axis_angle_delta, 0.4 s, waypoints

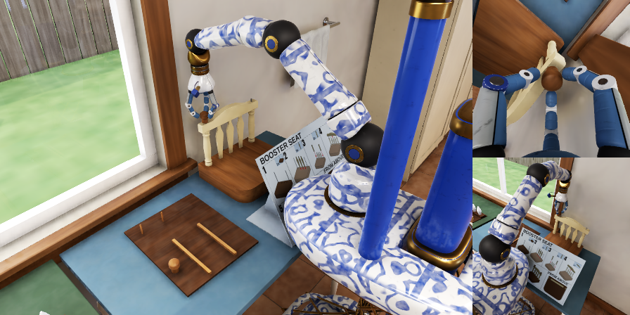R 642 11 282, 0 -2 -100, 100 9 0, 37, tips 0 -26 146, 23 13 146, -23 13 147. Base. Camera -248 779 867, 58 -60 -55, -73 -68 -3

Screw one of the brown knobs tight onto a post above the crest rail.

position: 0.0 0.0 -0.1; rotation: 0.00 0.02 1.00 50.8; gripper: 3.6; thumb: 0.0 0.0 0.0; index: -0.1 0.0 0.0; middle: 0.0 0.0 0.0
base: 0.0 0.0 0.0
